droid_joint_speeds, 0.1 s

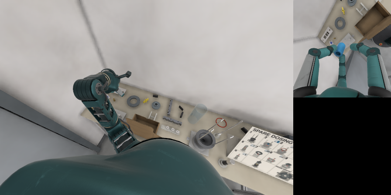R joints -60 33 134 -43 -109 -166, 374 310 1241, 36 13 -93, -91 -16 -37, 33, tips 0 -25 154, 29 17 152, -14 8 153. Torso joints 811. Base. Head 21 55. Camera 91 26 1695, 53 21 -82, 37 -93 0

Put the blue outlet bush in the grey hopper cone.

[-0.07, 0.00, 0.05, -0.08, -0.03, -0.03, 0.88, 0.000, 0.000, 0.000, 0.000, 0.000, 0.000, 0.000, 0.000, 0.000, 0.000, 0.006, 0.000, 0.00, 0.00, 0.00]
